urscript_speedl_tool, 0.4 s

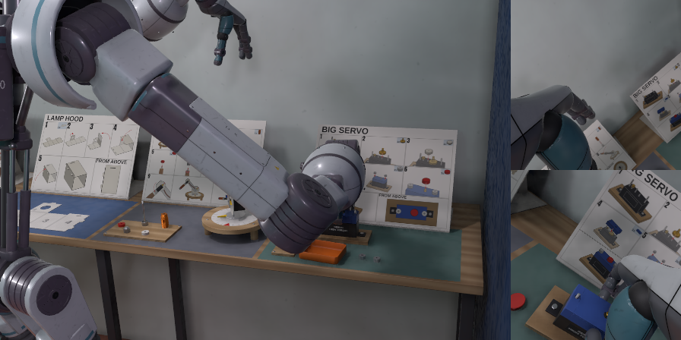R 214 648 1523, -1 100 0, 32 1 95, 26, tips 24 24 135, 25 86 135, 9 55 91. L -73 192 1644, 0 100 0, -52 0 -85, 119, tips 21 14 152, 30 -130 154, 6 -130 154. Base. Camera 704, -1 31 95, 100 5 0

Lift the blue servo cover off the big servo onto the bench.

speedl(in_tool([0.000, -0.001, -0.022, 0.00, 0.00, 0.00]), a=5) # right
rq_move(234) # right
set_thumb([0.001, 0.007, -0.007]) # right
set_index([0.000, -0.008, -0.002]) # right
set_middle([0.000, 0.000, -0.008]) # right
speedl(in_tool([0.000, 0.000, 0.000, 0.00, 0.00, 0.00]), a=5) # left
rq_move(0) # left
set_thumb([0.000, 0.000, 0.000]) # left
set_index([0.000, 0.000, 0.000]) # left
set_middle([0.000, 0.000, 0.000]) # left
set_base([0.000, 0.000, 0.000])
